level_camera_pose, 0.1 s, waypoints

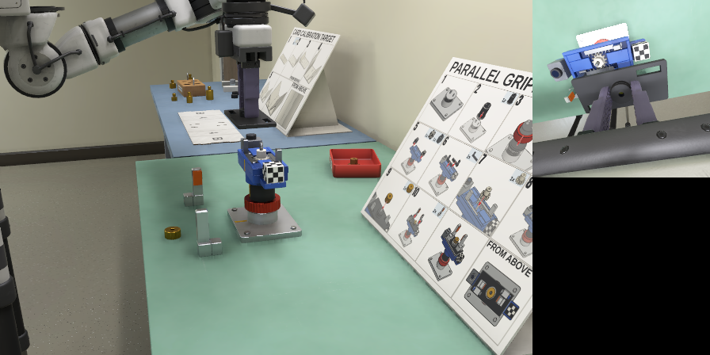R -29 159 833, 0 100 0, 24 0 -97, 27. Base. Camera 367, -1 31 95, 100 2 0
R493540458500600500524500403027 B500500500

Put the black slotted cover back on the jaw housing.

R495541464500600500524500403000 B499500500
